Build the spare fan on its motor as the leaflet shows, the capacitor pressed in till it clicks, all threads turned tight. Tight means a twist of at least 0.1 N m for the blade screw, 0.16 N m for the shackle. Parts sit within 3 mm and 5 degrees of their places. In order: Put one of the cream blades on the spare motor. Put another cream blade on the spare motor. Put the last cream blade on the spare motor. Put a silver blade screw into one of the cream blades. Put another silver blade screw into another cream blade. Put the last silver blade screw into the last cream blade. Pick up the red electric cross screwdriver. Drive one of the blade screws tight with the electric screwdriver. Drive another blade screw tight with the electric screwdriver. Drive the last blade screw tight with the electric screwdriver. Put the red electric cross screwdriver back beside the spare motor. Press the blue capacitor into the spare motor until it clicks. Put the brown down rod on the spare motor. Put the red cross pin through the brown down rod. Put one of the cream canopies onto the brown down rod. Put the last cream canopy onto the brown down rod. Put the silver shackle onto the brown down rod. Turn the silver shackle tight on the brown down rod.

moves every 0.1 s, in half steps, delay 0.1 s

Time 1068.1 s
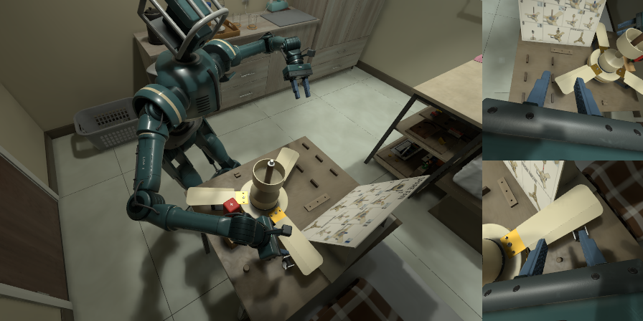C550 R540680311562577515523500403052e435650328 L568632440522560423406493467040e541625554

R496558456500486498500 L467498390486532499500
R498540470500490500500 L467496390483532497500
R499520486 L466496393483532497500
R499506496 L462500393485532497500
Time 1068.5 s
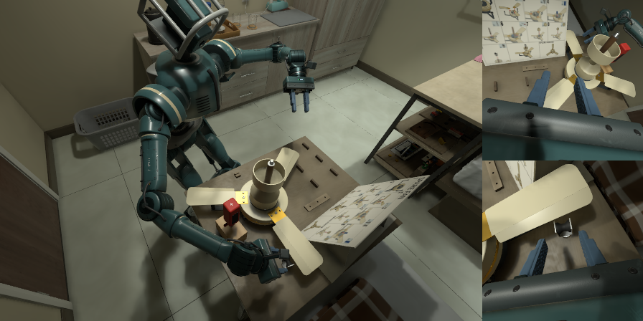C550 R539692303561576521532501405052e441653330 L559631413501550413400492495040e554630531

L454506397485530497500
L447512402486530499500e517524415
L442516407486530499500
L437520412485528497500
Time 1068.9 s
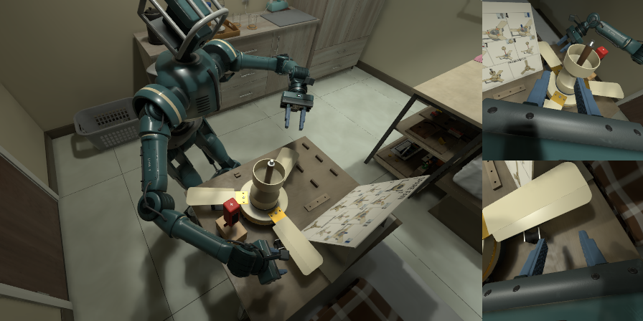C550 R539692303561577521532500405052e441653330 L548633392481540410402495519040e558636512

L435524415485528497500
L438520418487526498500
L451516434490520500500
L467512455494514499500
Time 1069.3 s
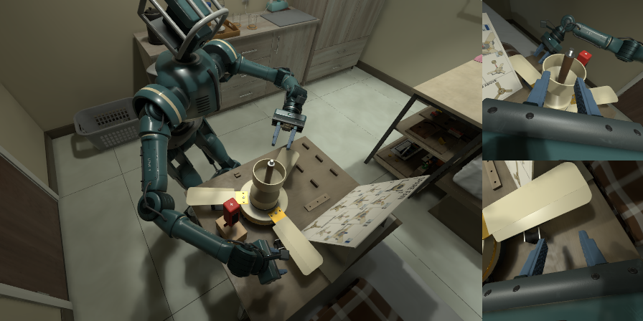C550 R539692303561577521532500405052e441653330 L536637376466533412407498536040e557642498

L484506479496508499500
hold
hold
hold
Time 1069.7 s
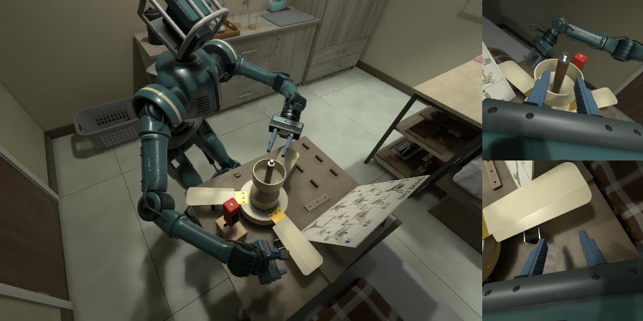C550 R539692303561577521532500405052e441653330 L533638372462531413409500540040e555645491

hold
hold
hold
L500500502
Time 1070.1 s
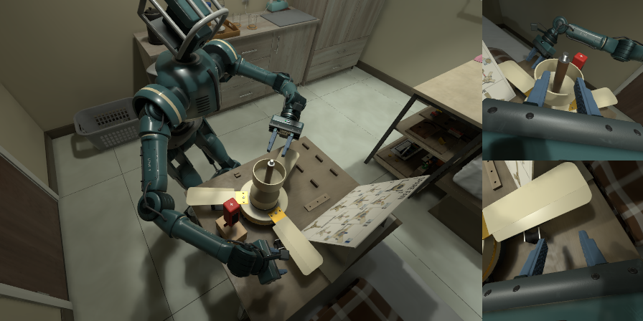C550 R539692303561577521532500405052e441653330 L533638372462531413408500540040e555645491

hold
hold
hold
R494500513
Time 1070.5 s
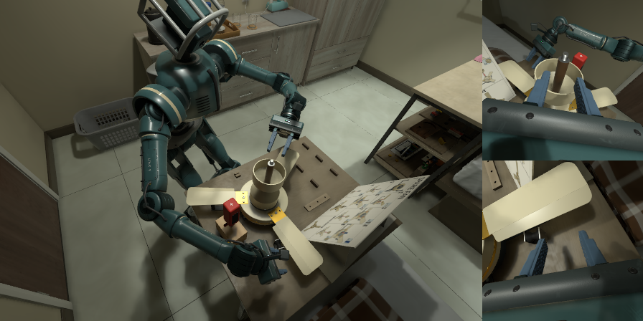C550 R539692303561577521532500405052e441653330 L533638372462531413408500540040e556645491

R485500529
R476500543498502500500
R472500554498504500500
R475500552500504500500
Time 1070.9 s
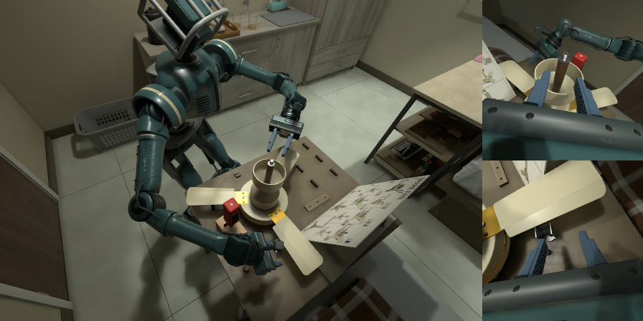C550 R535692310561577519531500405052e435653329 L533638372462531413408500540040e556645491

R481500538
R490500520
hold
hold
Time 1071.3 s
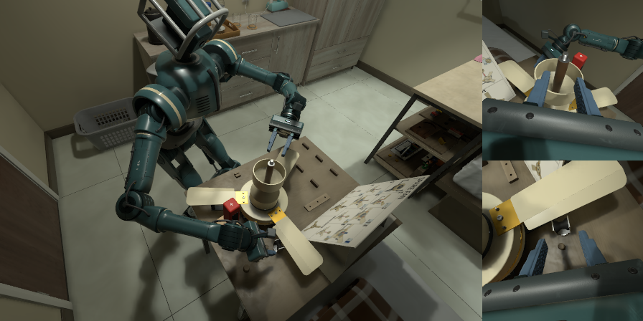C550 R532692317561577519529500404052e426652329 L533638372462531413408500540040e556645491

hold
R509510502 L497502493
R517522505 L492506481
R528536509 L491510471
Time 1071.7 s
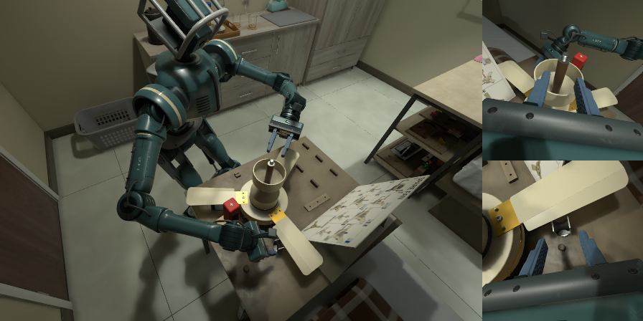C550 R533693317561577519530500404052e427653329 L532639371462531413408500540040e555645491

R537546511 L487512466
R537544511 L487512466
R530538509 L486512468
R519524505 L487510472
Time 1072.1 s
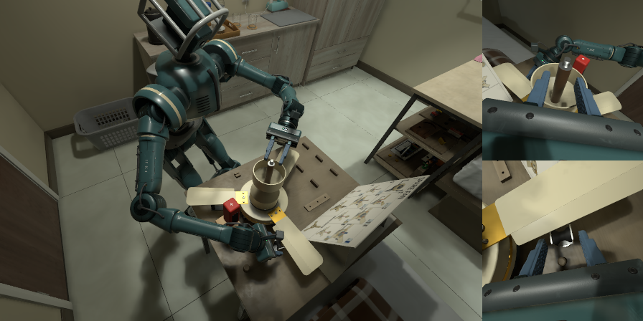C550 R541703320561577519530500405052e435659332 L529641363461531413409500540040e553645483

R511514504 L490508478
R504506501 L493504483
L496504491
L497502494
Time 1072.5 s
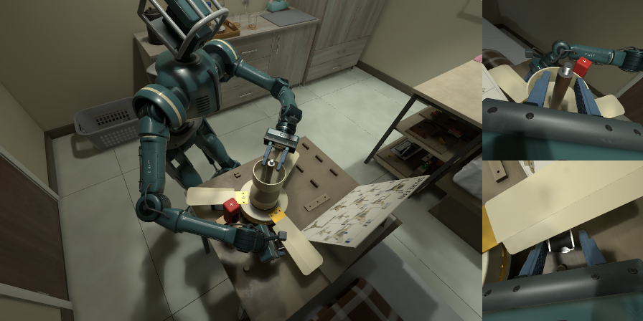C550 R542705320561577519530500404052e437660332 L528643359462531413408500540040e552645479

hold
hold
hold
R500500500500502500460 L500500502500500500460
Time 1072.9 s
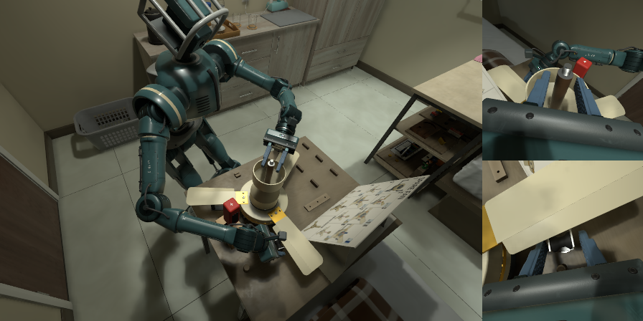C550 R542705320561577519530500404052e437660332 L528643359462531413408500540040e552645479

R500500500500502500460
R500502500500500500460 L500500500
R500500500500498500460
R500500500500500500466
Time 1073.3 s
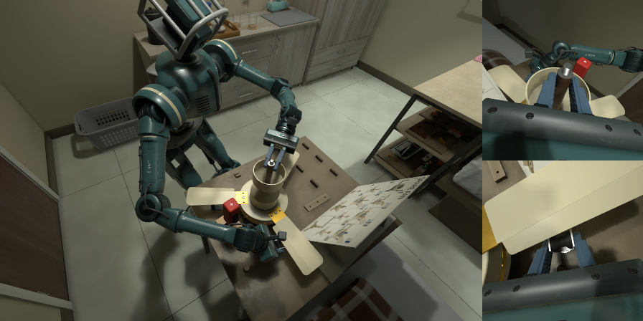C550 R542705320561577519529500404034e437660332 L528643359462531413408500540022e552645479

hold
hold
hold
R498494490
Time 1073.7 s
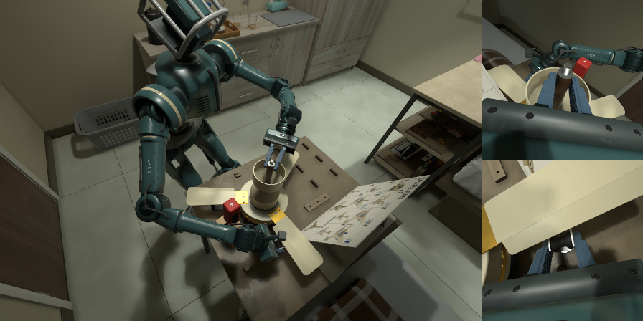C550 R542705320561577519529500404033e437660332 L528643359462531413408500540022e552645479

R494488479
R489482463
R483480452
R481470451
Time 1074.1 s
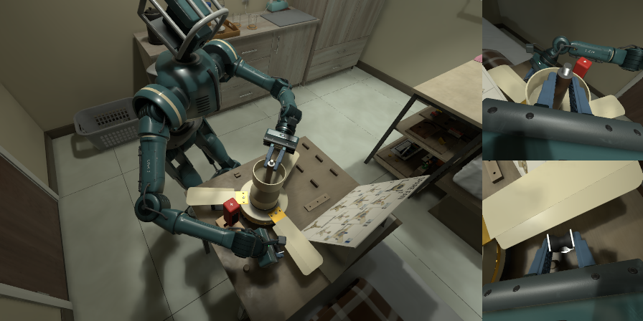C550 R540702315561577519529500404033e437659332 L528643359462531413408500540022e552645479

R480456459
R483440475500502500500
R488424490500506500500
R493408503500510500500
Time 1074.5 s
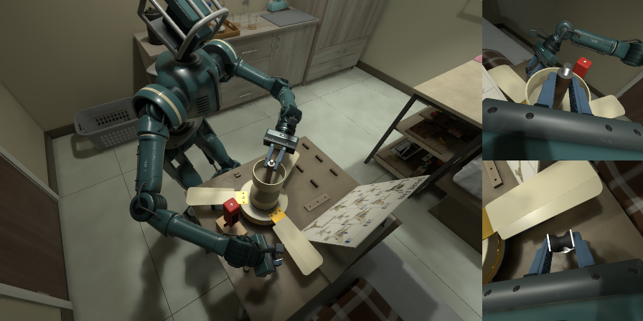C550 R536690307562577517527500404033e434652329 L528643359462531413408500540022e552645479

R497398515500512500500
R498394521502514500500
R500392520502516498500
R500392520500516498500
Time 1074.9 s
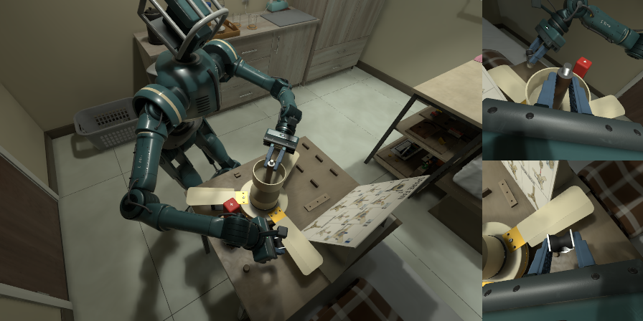C550 R536670310563577512518500402033e432647327 L528643359462531413408500540022e552645479

R498394523500514500500
R498394523500514500500
R498394521500514500500
R498394521502514500500
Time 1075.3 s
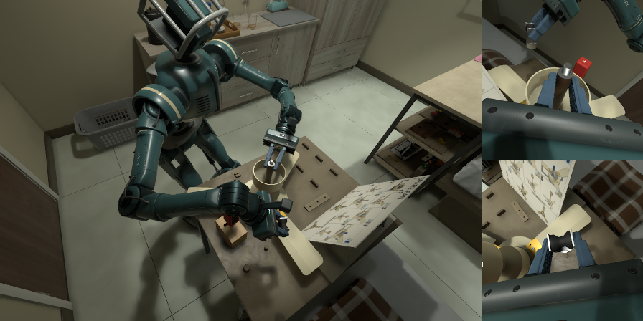C550 R535644315564577503506500400033e435638324 L528643359462531413408500540022e552645479

R498394521502516500500
R500396522500516500500
R499402525500516500500
R497422529500520500500
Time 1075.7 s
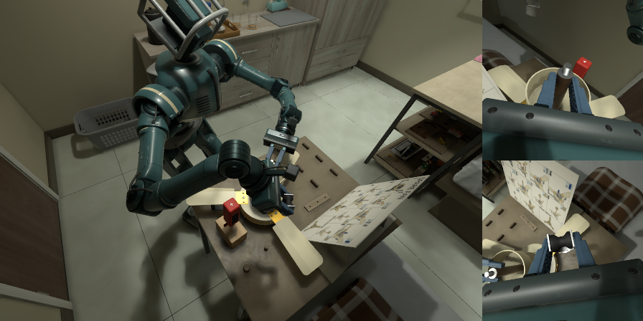C550 R535624319564577497495500400033e442631324 L528643359462531413408500540022e552645479

R496444535500526500500
R498472543500532498500
R495488550500536498500
R496498554502538500500e519484503
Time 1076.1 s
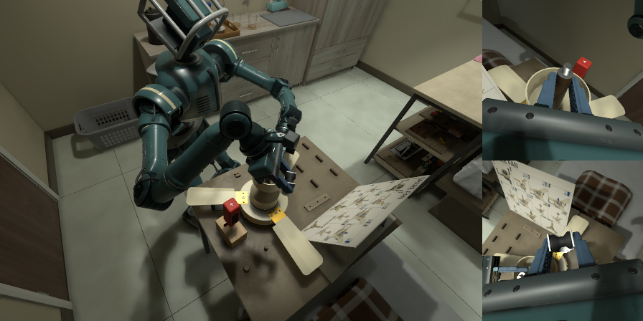C550 R534613329562576481471499404033e449625325 L528643359462531413408500540022e552645479

R496498552502538500500e513470504
R494500552500538500500e515460505
R492500554500538500500e520454508
R494504554502538500500e525454512
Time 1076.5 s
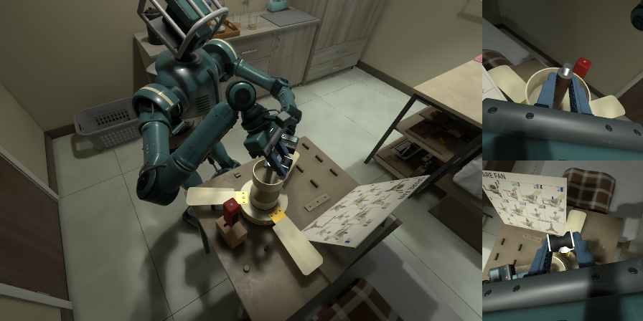C550 R533614339555576466448499414033e452619326 L528643359462531413408500540022e552645479

R494510554502538500500e527450515
R492518554502538500500e528452517
R492522554502538500500e533452522
R492526554502536500500e535454526
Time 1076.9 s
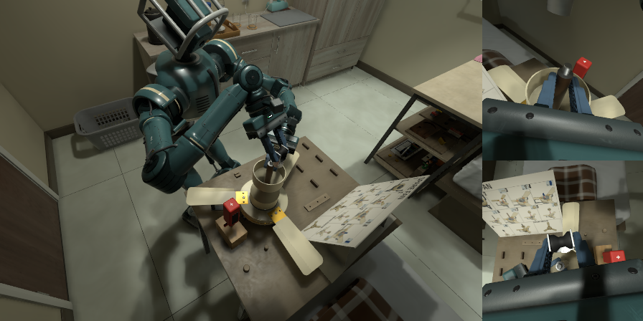C550 R531616351544576452426500433033e458609329 L528643359462531413408500540022e552645479

R494526552500534500500e532448529
R494520542500528500500e523452526
R495512529502520500500e514462522
R496506513502510500500
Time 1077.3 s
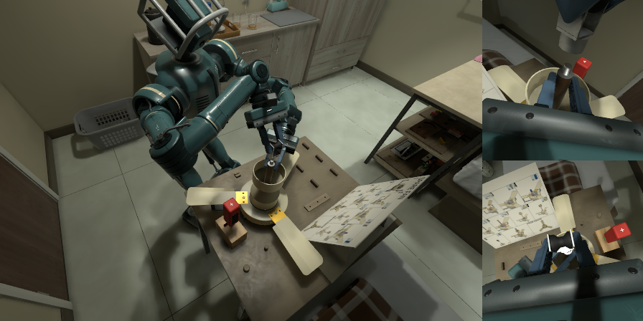C550 R529621360531576443413500451033e464598335 L528643359462531413408500540022e552645479

R499502504
hold
hold
hold
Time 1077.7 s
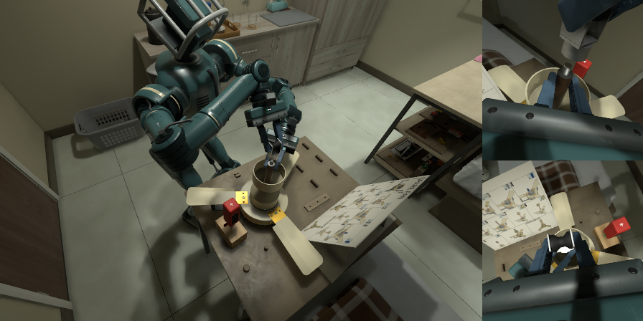C550 R529622361530577443411500454033e465596336 L528643359462531413408500540022e552645479

R500502500
R500504500e494490501
R502508498e490486502
R500510498502500502500e492490500
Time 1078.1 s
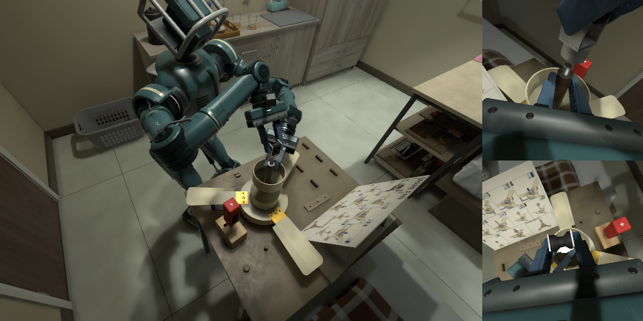C550 R529623361530577443411500454033e464595336 L528643359462531413408500540022e552645479

R500512498e494494499
R500510498e494492501
R500510500e494492501
R500510500e494492501
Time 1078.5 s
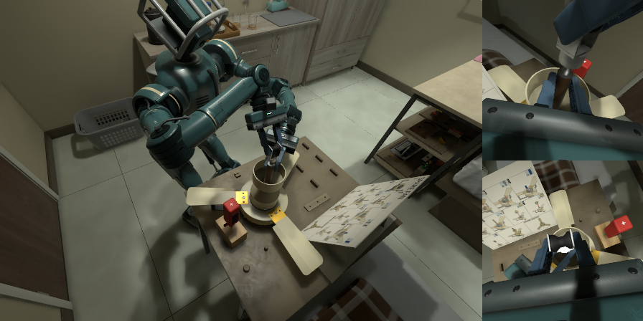C550 R529625361529577444411500454033e463594336 L528643359462531413408500540022e552645479

R500510500e494490503
R500510500e494490503
R500510502e494490503
R500510502502500500500e496492503
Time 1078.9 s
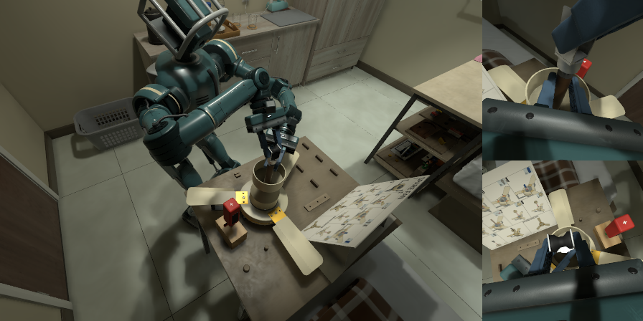C550 R529628361529577444411500454033e461591337 L528643359462531413408500540022e552645479

R500510502e496492503
R500510502e496490503
R500506502e494490503
R500500500e502504500 L500500500
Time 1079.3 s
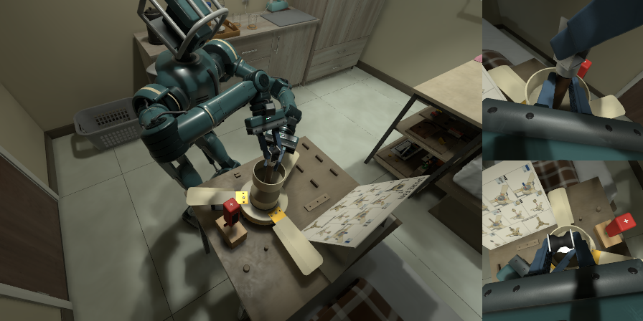C550 R529629361529577444411499454033e460589338 L527643359462531413408500540022e552645479

hold
hold
hold
hold
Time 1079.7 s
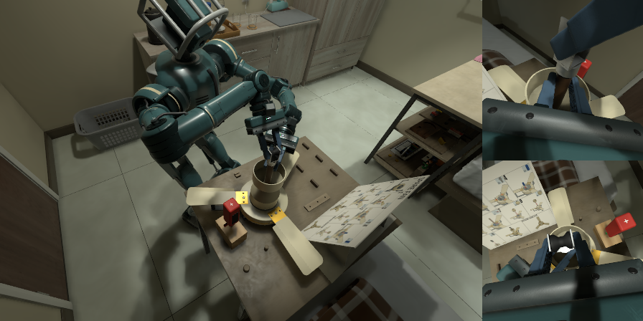C550 R529629361529578444411499454033e461590337 L527643359462531413408500540022e552645479

hold
R500500502500500500513
hold
hold
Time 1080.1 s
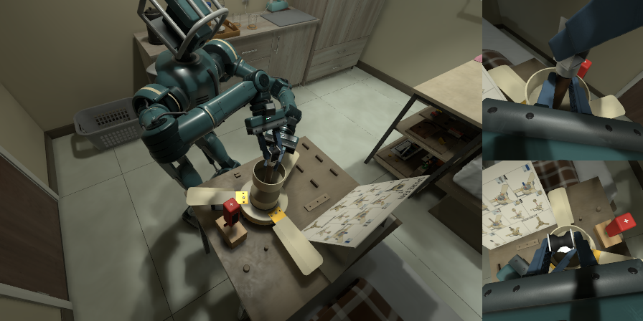C550 R529629361529578444411499454046e461590337 L528643359462531413408500540022e552645479

hold
R500500500504500499500
R500500500509500502500
R500502500516500507500e490492500
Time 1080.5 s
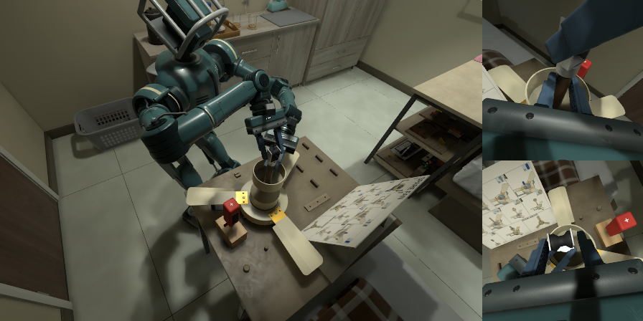C550 R529629361528579446411500454046e461590337 L528643359462531413408500540022e552645479

R500502500525500512500
R500500500529500515500e489500496
R498502500534498518500
R498502502534498518500
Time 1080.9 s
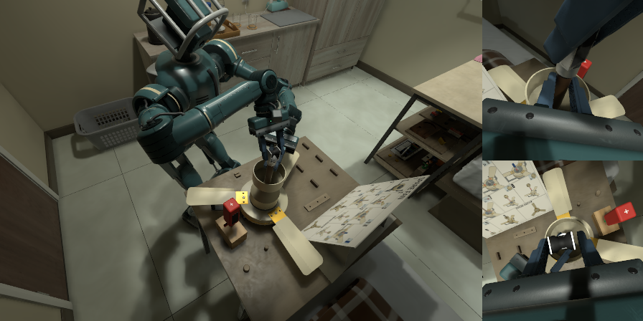C550 R529630361520590461411500454046e459590336 L528643359462531413408500540022e552645479

R498502502534500516500
R498502500534500516500
R498500500534498516500
R498498502529498515500
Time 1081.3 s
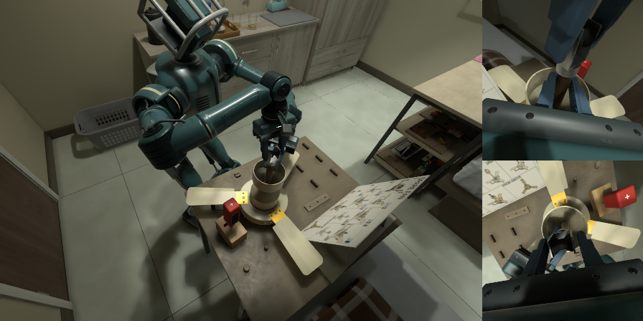C550 R528630362508599486411500454046e459593335 L528643359462531413408500540022e552645479

R498498502522500510500
R498500502514500508500
R500500500
hold
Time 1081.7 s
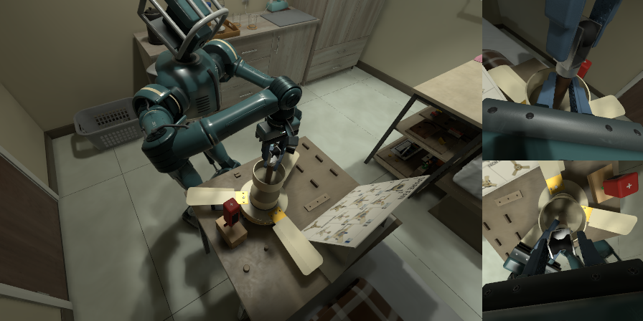C550 R528629362500600500411500453046e461595335 L528643359462531413408500540022e552645479

R500500500500500500500
R500500500500500500460
R500500500500500500460
R500500500500500500460
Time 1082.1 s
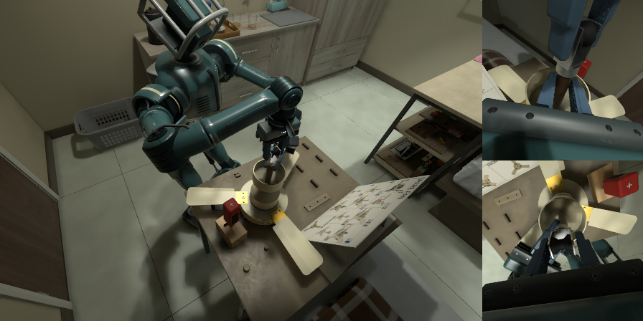C550 R528629362500600500412500453034e461595335 L527643359462531413408500540022e552645479

hold
hold
hold
hold
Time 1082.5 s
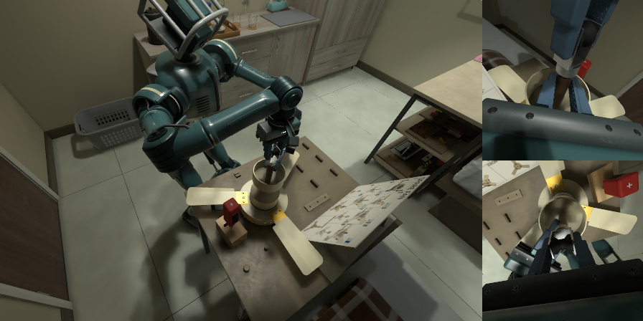C550 R528629362500600500412500453033e461595335 L527643359462531413408500540022e552645479

hold
R500500500500544500500
R500500500500588500500
R500500500502604500500e491482504
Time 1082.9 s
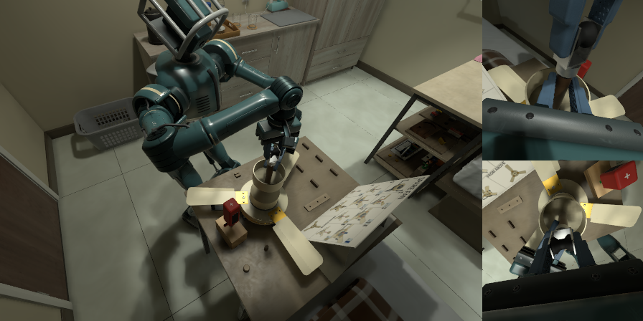C550 R528629362500600500403500474033e461595335 L527643359462531413408500540022e552645479

R500500500502606500500
R500500500502608500500
R500500500502598500500
R500500500500560500500
